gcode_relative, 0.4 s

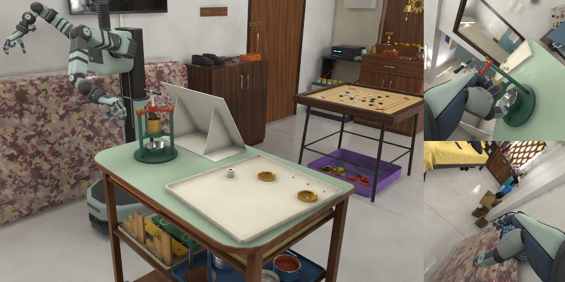R 421 -331 356, 2 1 -100, 98 -18 2, 74, tips 13 -4 105, 20 83 105, 5 83 105, -8 34 55. L 403 585 159, -14 41 -90, 29 -85 -44, 36, tips 12 -15 105, 20 -63 106, 5 -64 106, -8 -34 55. Base. Camera 1254 1886 635, -69 -63 -36, -67 74 0

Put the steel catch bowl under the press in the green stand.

T1 G91 G1 X0.4 Y0.2 Z-0.1
T2 G91 G1 X2.4 Y-2.5 Z5.5 A-0.8 B-0.4 C-0.1 S35.9
